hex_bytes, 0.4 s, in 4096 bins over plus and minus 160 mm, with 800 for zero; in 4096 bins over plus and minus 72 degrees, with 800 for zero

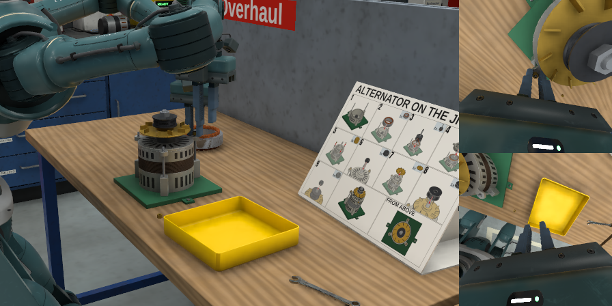R -46 309 1185, 0 100 0, 92 0 -38, 18. L -82 414 1438, 0 100 0, -94 0 35, 14. Base. Camera 547, 0 31 95, 100 -1 0

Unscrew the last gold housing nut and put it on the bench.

800800800800800800D6A8068017FE7FE801D27DFF800800800
